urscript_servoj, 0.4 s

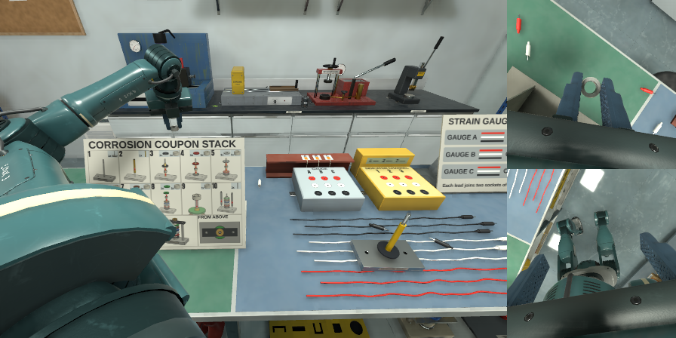R joints 132 30 -80 92 -48 115 -104, 335 -110 449, 0 0 -100, 0 -100 0, 110. L joints 86 95 -66 93 -116 97 61, 359 663 257, 16 46 -87, 93 -36 -2, 22. Torso joints 394. Base. Head 44 34. Camera 93 61 500, 60 57 -56, 69 -72 0
servoj([2.3036, 0.5158, -1.4029, 1.6143, -0.8454, 2.0085, -1.8174]) # right
rq_move(0) # right
servoj([1.4940, 1.6557, -1.1544, 1.6256, -2.0262, 1.6969, 1.0563]) # left
rq_move(203) # left
set_torso([0.394])
set_base([0.000, 0.000, 0.0000])
set_head([0.7665, 0.5950])

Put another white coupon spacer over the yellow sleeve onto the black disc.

servoj([1.4795, 1.5448, -1.1150, 1.7537, -1.9596, 1.6863, 1.0020]) # left
rq_move(223) # left
